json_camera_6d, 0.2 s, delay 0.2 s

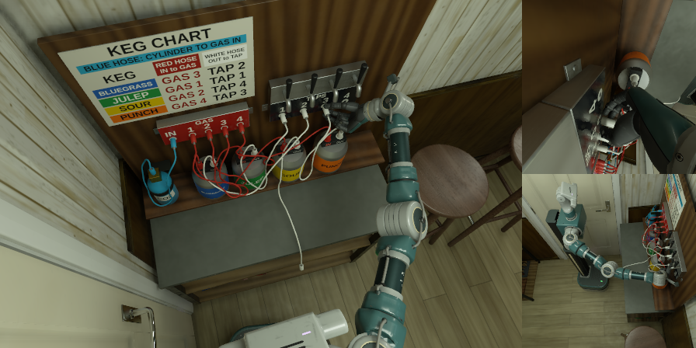R 212 -202 1129, -93 -22 28, 17 40 90, 20, tips 15 28 124, 23 63 125, 6 63 126, -10 43 56, -22 41 51. Base. Camera 2057, 0 -42 -91
{"arm": {"position": [0.212, -0.202, 1.129], "rotation": [0.313, -0.887, 0.340, 0.171, 0.404, 0.898], "gripper": 0.020, "thumb": [0.015, 0.028, 0.124], "index": [0.023, 0.063, 0.125], "middle": [0.006, 0.063, 0.126], "ring": [-0.010, 0.043, 0.056], "little": [-0.022, 0.041, 0.051]}, "base": [0.000, 0.000, 0.000]}

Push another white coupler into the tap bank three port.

{"arm": {"position": [0.213, -0.199, 1.127], "rotation": [0.337, -0.872, 0.355, 0.187, 0.432, 0.882], "gripper": 0.021, "thumb": [0.014, 0.029, 0.124], "index": [0.023, 0.065, 0.125], "middle": [0.006, 0.065, 0.126], "ring": [-0.010, 0.039, 0.063], "little": [-0.022, 0.040, 0.056]}, "base": [0.000, 0.000, 0.000]}
